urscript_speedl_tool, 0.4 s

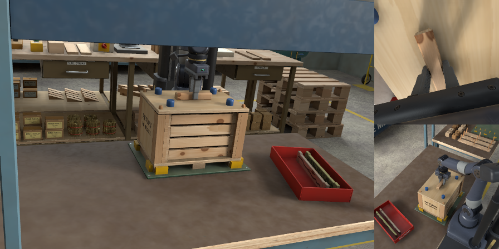R 63 390 1403, 1 100 0, -36 0 93, 26. Base. Camera 635, 3 34 94, 99 -10 0

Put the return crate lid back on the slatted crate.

speedl(in_tool([-0.001, 0.001, 0.017, 0.00, 0.00, 0.00]), a=5)
rq_move(222)
set_base([0.000, 0.000, 0.000])
